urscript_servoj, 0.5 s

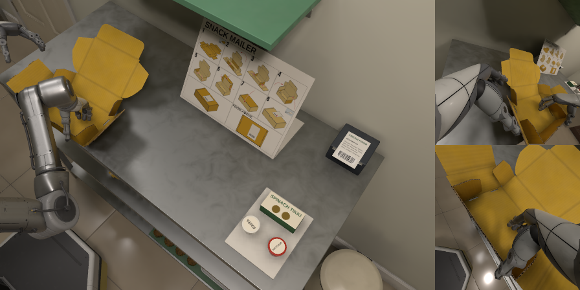R joints 26 14 -45 104 28 -91 31, 509 -12 891, -37 -5 -93, 81 48 -35, 104, tips 9 -8 133, 25 113 135, 6 113 135, -11 113 131. L joints 28 69 -45 100 122 -30 16, 584 284 998, -19 -84 -51, -98 12 17, 104, tips 9 10 133, 25 -113 135, 6 -112 136, -11 -113 131. Torso joints 873. Base. Camera 278 -821 1872, 41 33 -85, 62 -78 0
servoj([0.4514, 0.2518, -0.7802, 1.8147, 0.4969, -1.5854, 0.5476]) # right
rq_move(0) # right
set_thumb([0.009, -0.008, 0.133]) # right
set_index([0.025, 0.113, 0.135]) # right
set_middle([0.006, 0.113, 0.135]) # right
set_ring([-0.011, 0.113, 0.131]) # right
servoj([0.4870, 1.2114, -0.7907, 1.7398, 2.1221, -0.5290, 0.2832]) # left
rq_move(0) # left
set_thumb([0.009, 0.010, 0.133]) # left
set_index([0.025, -0.113, 0.135]) # left
set_middle([0.006, -0.112, 0.136]) # left
set_ring([-0.011, -0.113, 0.131]) # left
set_torso([0.873])
set_base([0.000, 0.000, 0.0000])

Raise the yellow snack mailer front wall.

servoj([0.4498, 0.2486, -0.7828, 1.7880, 0.5047, -1.5801, 0.5451]) # right
rq_move(36) # right
set_thumb([0.010, 0.000, 0.135]) # right
set_middle([0.004, 0.114, 0.136]) # right
servoj([0.4444, 1.0583, -0.7265, 1.4525, 2.2988, -0.5118, 0.3656]) # left
set_index([0.025, -0.112, 0.135]) # left
set_middle([0.006, -0.112, 0.135]) # left
set_torso([0.871])
set_base([0.000, 0.000, 0.0002])
